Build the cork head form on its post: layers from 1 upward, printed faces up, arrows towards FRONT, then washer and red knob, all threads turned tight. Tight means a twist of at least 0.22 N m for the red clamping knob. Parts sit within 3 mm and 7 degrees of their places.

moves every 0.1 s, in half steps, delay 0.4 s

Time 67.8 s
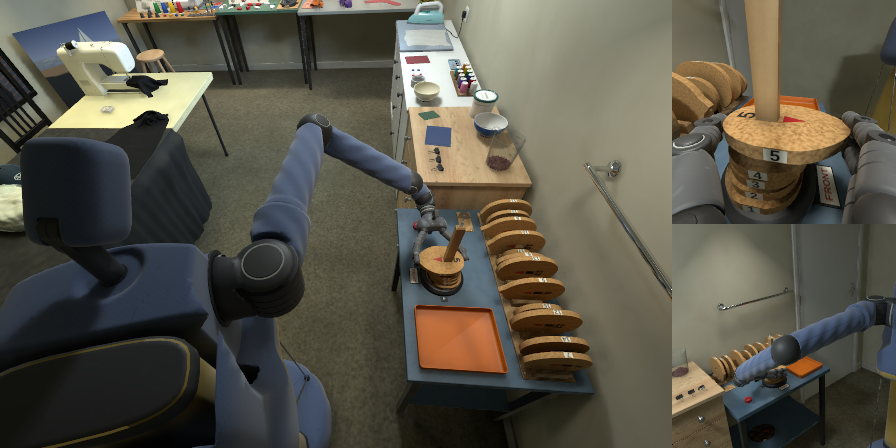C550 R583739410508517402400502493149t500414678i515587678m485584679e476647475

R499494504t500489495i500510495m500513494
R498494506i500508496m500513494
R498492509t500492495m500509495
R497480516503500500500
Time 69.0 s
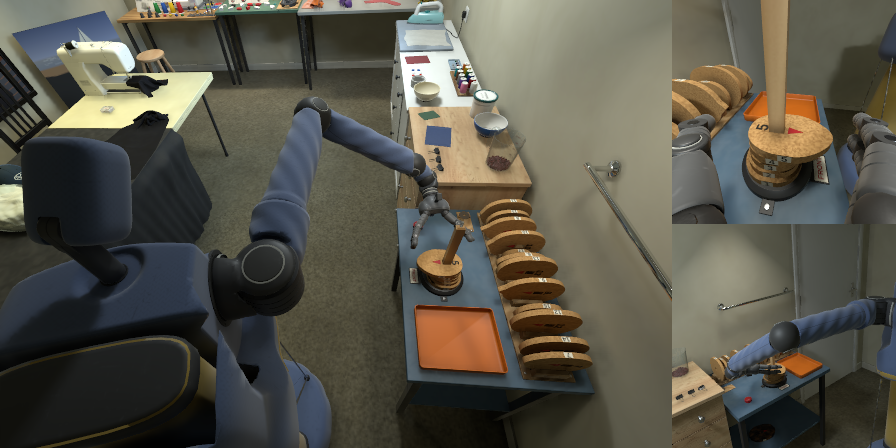C550 R588725424508532406400504493152t500399672i515599673m485599673e478626474

R610452493562498493500
R614462470563498492500
R617472451565498490500
R612490436562498490500
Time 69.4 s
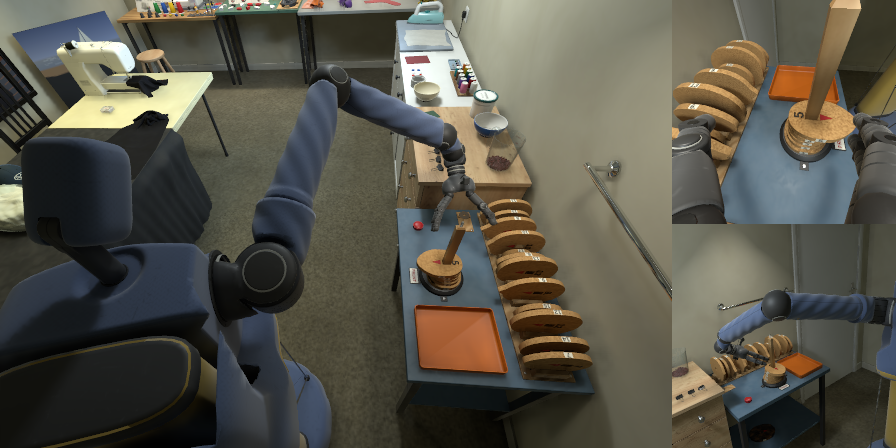C550 R609714431508565424400508496152t500399672i515599673m485599673e496601465

R606504431558498492500
R596522430555498495500
R583534432551500497500
R564536442540500497500
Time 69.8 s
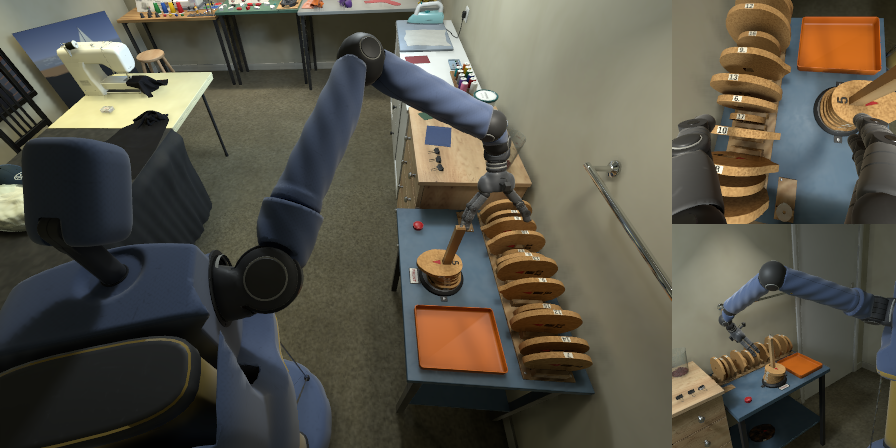C550 R633709424513591460401514501152t500399672i515599673m485599673e518578447

R543528458527500500500
R520516477514500499500
hold
hold
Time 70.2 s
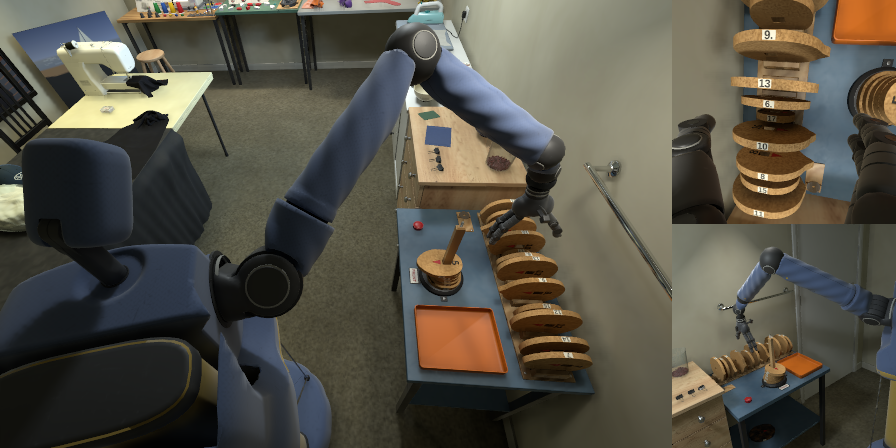C550 R652716412514599493401514506152t500399672i515599673m485599673e543571425

R497496497
hold
R501498496
R501496496
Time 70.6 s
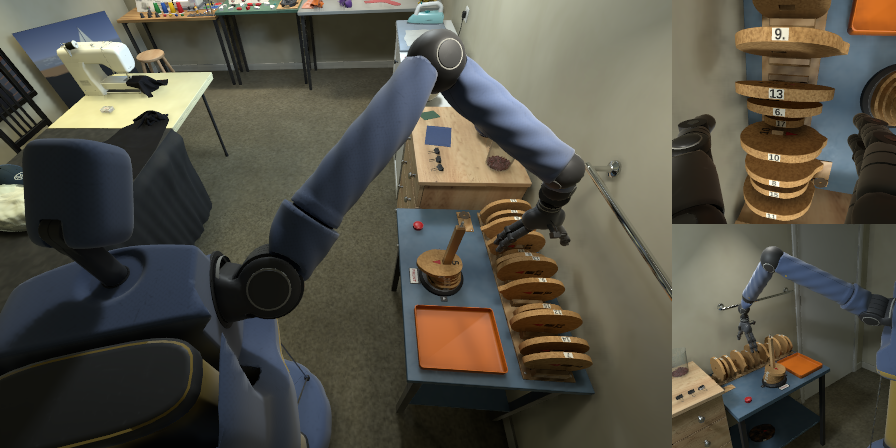C550 R655718409514599499401514507152t500399672i515599673m485599673e548571420

hold
hold
R503522497
R507548498
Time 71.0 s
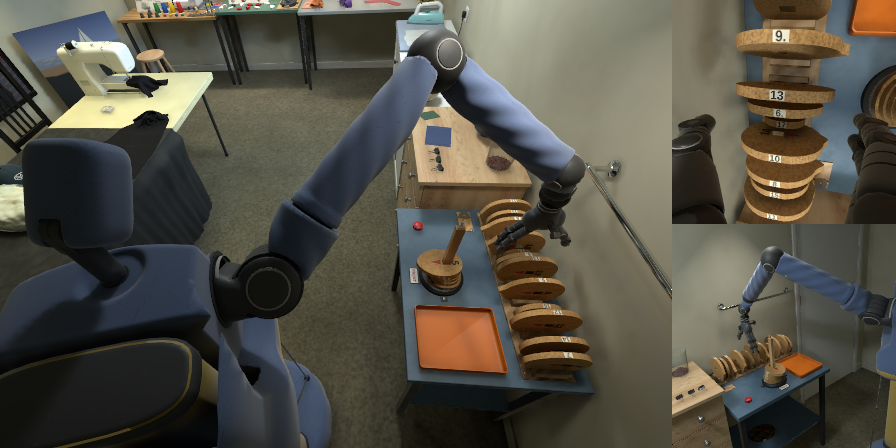C550 R655718409514599499401514507152t500399672i515599673m485599673e548572420

R511574496
R511582496e549558490
R510584495e550562488
R508574497
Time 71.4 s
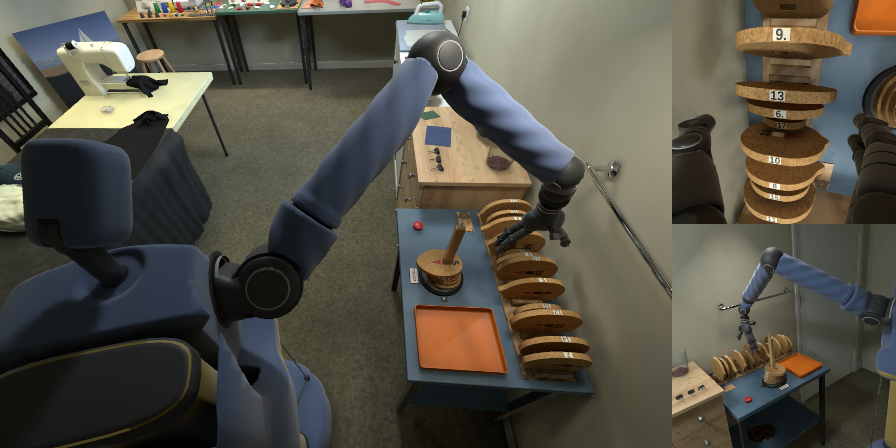C550 R656723409514599499401514507152t500399672i515599673m485599673e550575420

R505556497
R504536498
R500516497
hold
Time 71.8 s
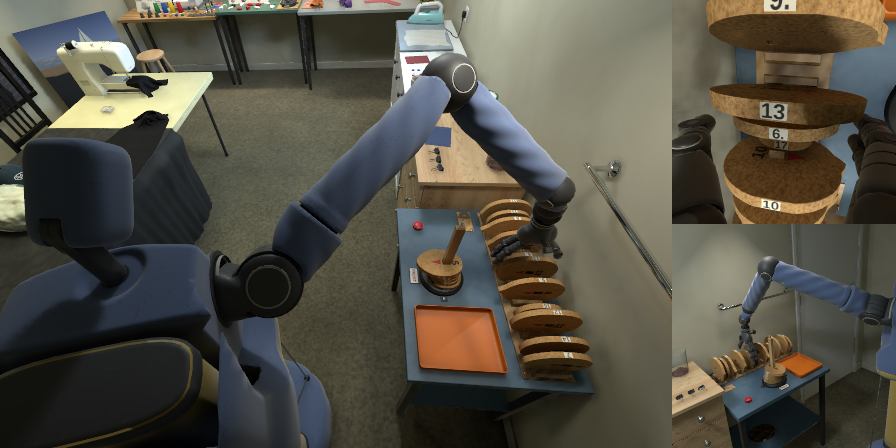C550 R658741409513599499401513507152t500399672i515599673m485599673e558586419

hold
hold
hold
hold
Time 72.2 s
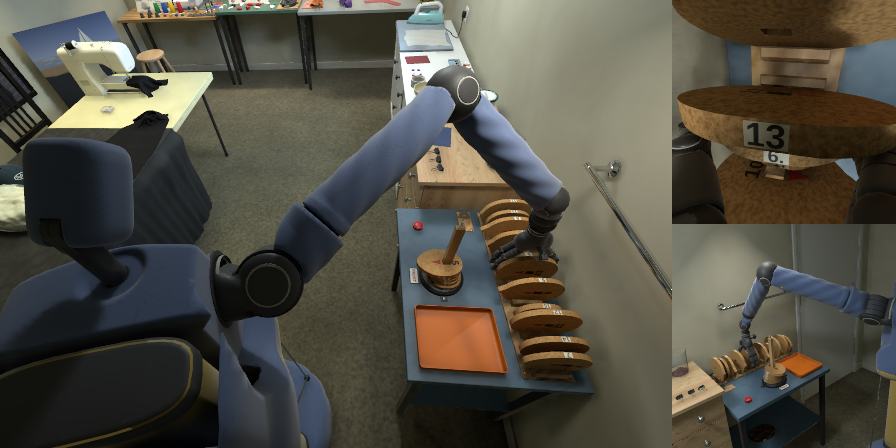C550 R659746409514599499401514507152t500399672i515599673m485599673e560589419

hold
R497496500
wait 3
Rt500511505i500490505m500493505
Rt500515505i500486505m500489505
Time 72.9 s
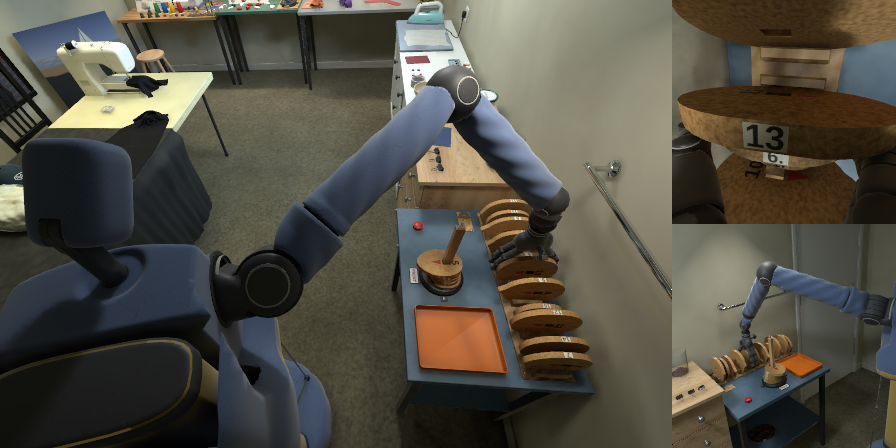C550 R659746409514599499401514507152t500399672i515599673m485599673e560589419

Rt500513504m500488505
Rt500501500i500498500m500495501
Rt500500501i500502500m500496502
Rt500507504i500498502m500492504
Rt500513506i500492504m500488505
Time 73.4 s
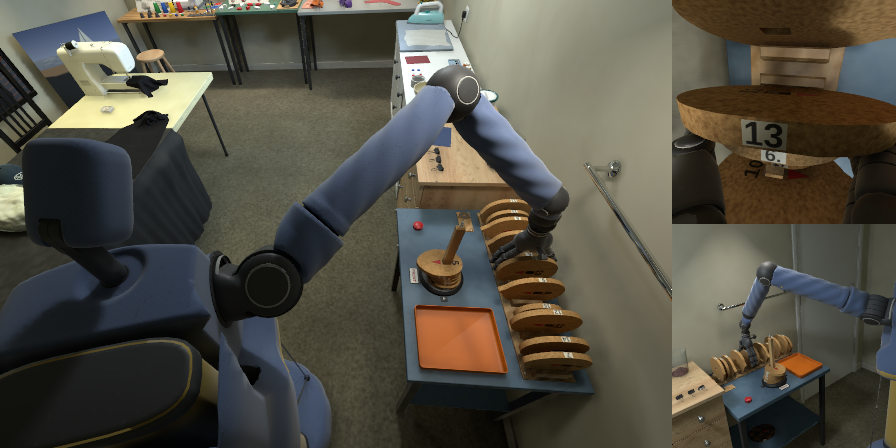C550 R659746409514599499401514507152t500408675i515590677m485594676e560589419

Rt500513505m500489504
R500498497t500519507i500486504m500484505
R500496497t500520507m500483505
R497486497
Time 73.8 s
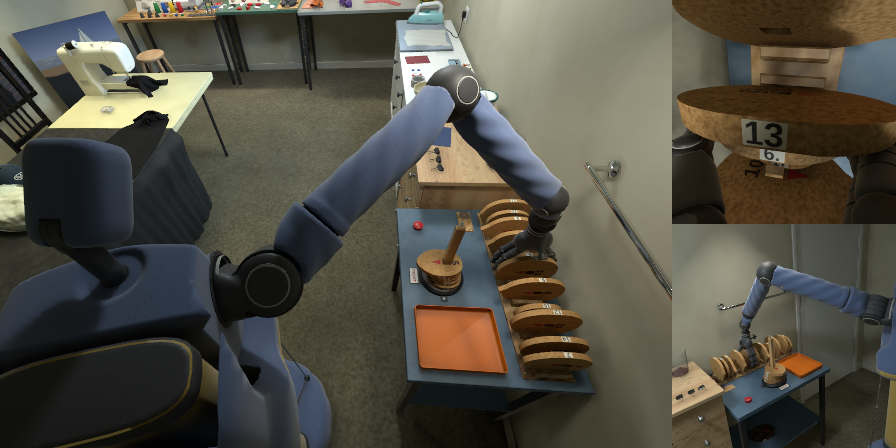C550 R659746409514599499401514507152t500407675i515590678m485592677e560589419

R493466499i500491503m500482505
R482438500
R466412502
R455392503
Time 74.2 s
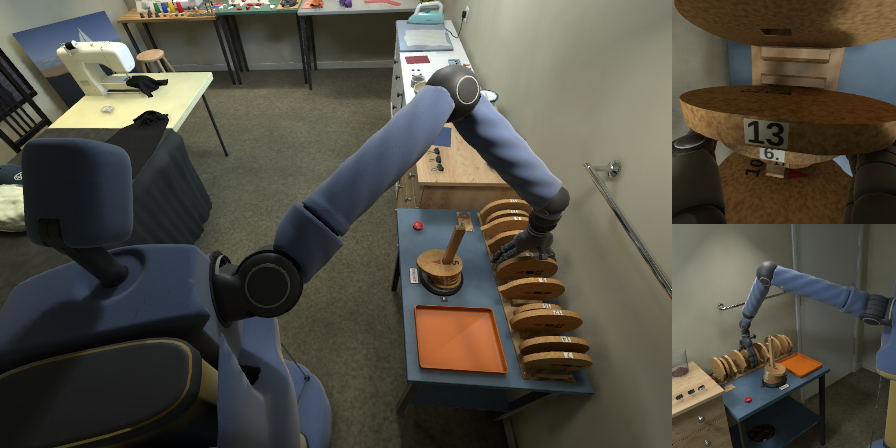C550 R659746409514599499401514507152t500408676i515585679m485592677e560589419

R448380505
R446376504497500500500
R446372504494500500500e426430512
R449372503480500498500e407450536
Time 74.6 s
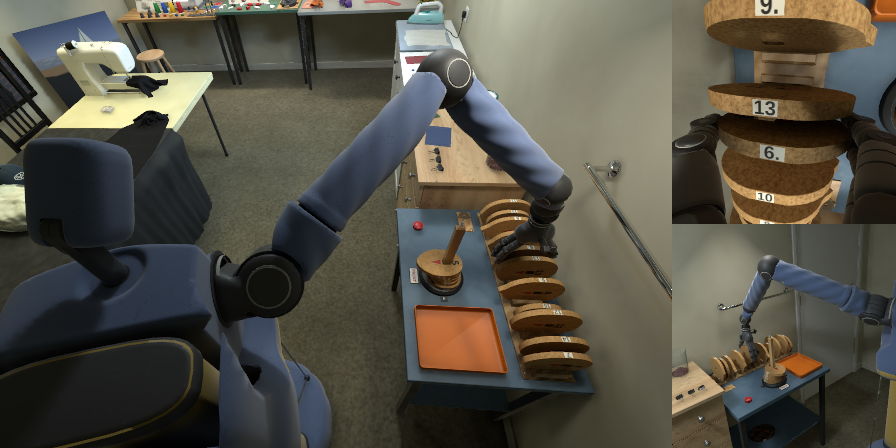C550 R653730409514599499401514507152t500408676i515586679m485591677e550577422

R454374504461498495500e387486574
R458380508447498491500i500493502e372526606
R464386511440496490500
R464398508437496490500
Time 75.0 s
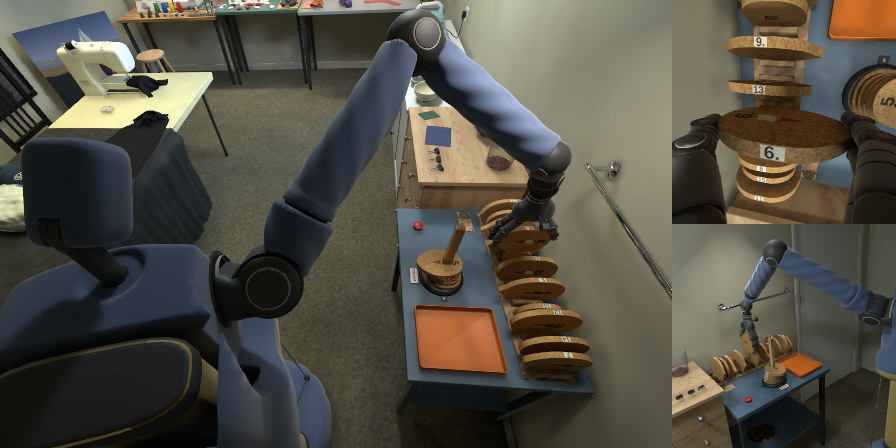C550 R642704410516599494401516506152t500408676i515586679m485591677e531561426

R461412505437494493500e395594599
R452426503439494497500
R441440504441498501500m500481506
R429456505439500503500e417628576
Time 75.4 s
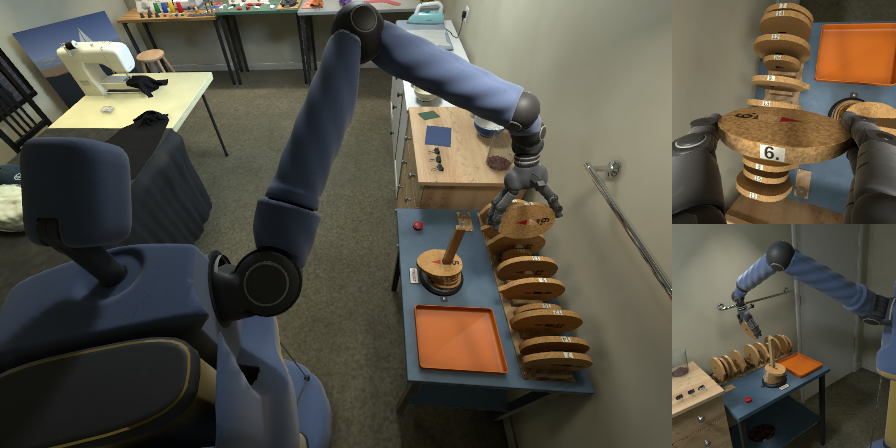C550 R634681411524587457403524495152t500408676i515586679m485592677e503569448

R417476504438502504500e419622562
R404494501438506507500e424620550
R388514497438512510500e426630544
R379528498441518510500e432644538
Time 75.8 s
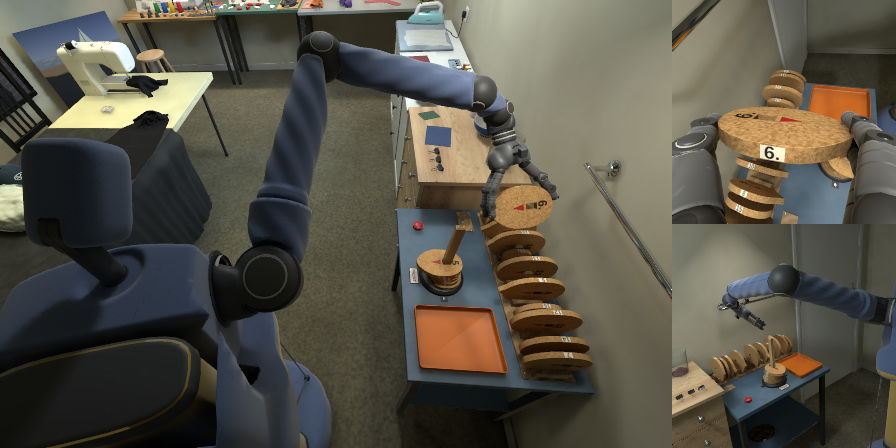C550 R623668411526563427404520483152t500408676i515586679m485592677e482590464

R384536499445518508500e433660531
R396538497452518506500
R420530497462514504500
R446520495475512502500
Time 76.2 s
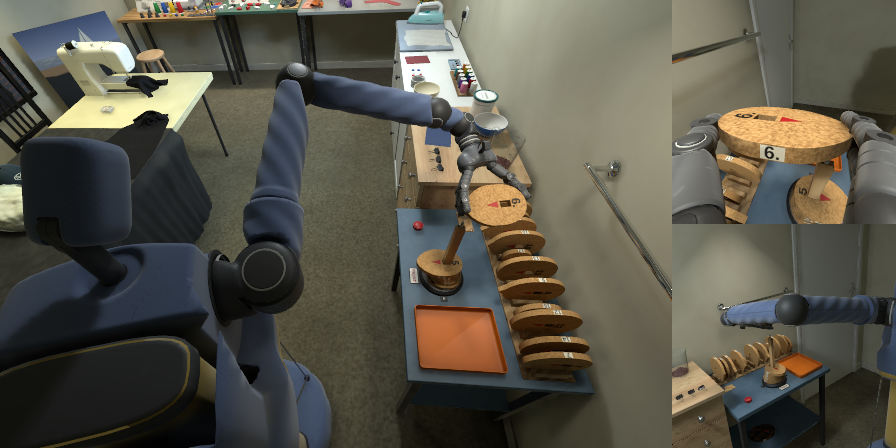C550 R600669411518528406402507483152t500408676i515586679m485592677e463613473

R473510495487508502500i500494502m500480506
hold
hold
hold
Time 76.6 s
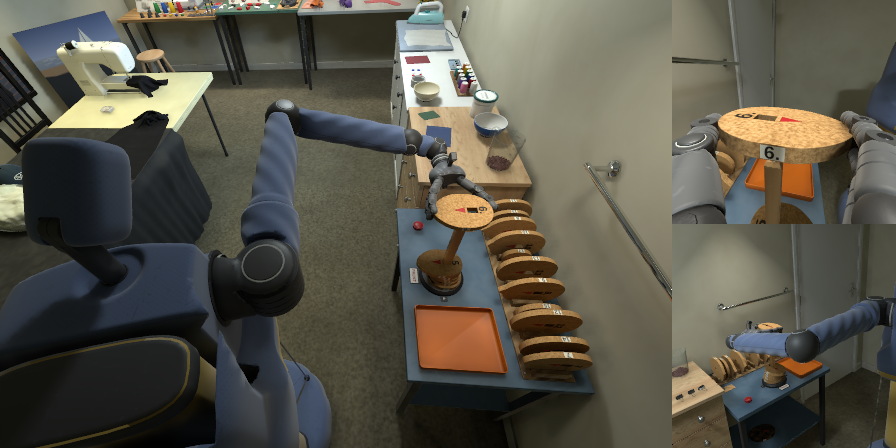C550 R583675410509502400400501491152t500408676i515586679m485592677e451639476

R497522500496498499500
R497548503493496499500
R500558503
R500548500
